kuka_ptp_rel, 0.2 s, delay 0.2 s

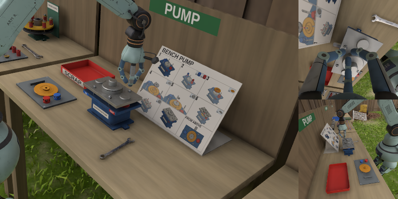R joints 16 24 91 3 59 170, 492 -138 179, -2 2 -100, -99 13 2, 16, tips 0 -16 146, 14 8 146, -14 8 146. Torso joints 287. Base. Camera -324 -1022 758, 64 60 -48, 73 -68 12

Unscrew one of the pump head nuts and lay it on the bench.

PTP_REL {A1 -0.05, A2 1.12, A3 0.21, A4 0.13, A5 -0.83, A6 0.31}
GRIP(16.1)
